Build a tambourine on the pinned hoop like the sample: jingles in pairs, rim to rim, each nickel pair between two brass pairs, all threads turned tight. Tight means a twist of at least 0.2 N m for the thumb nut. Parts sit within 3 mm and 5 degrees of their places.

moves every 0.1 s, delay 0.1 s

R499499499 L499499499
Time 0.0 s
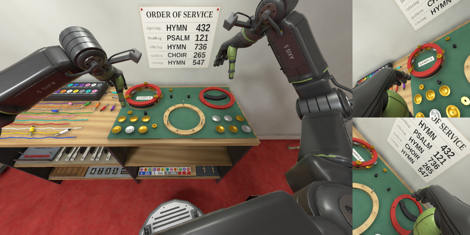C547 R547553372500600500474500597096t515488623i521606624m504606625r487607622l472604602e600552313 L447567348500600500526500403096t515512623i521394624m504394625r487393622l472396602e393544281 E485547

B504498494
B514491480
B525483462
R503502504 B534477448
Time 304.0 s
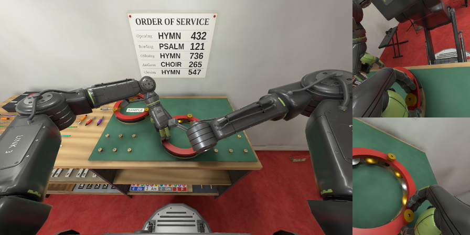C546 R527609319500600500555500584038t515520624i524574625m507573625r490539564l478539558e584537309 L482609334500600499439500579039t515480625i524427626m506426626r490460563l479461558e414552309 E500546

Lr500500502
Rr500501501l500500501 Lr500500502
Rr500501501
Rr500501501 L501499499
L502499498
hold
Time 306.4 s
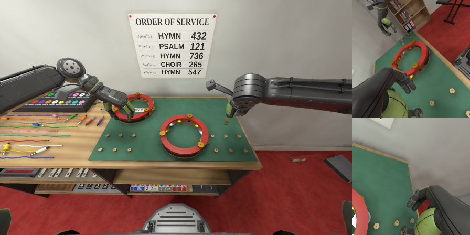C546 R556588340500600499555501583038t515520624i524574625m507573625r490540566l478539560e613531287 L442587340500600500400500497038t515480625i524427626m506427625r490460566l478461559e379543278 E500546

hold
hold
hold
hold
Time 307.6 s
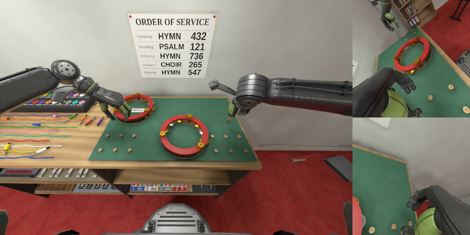C546 R559589341500600499555501583038t515520624i524574625m507573625r490540566l478539560e614532286 L439588340500600500400500492038t515480625i524427626m506427625r490460566l478461559e377543277 E500546

done
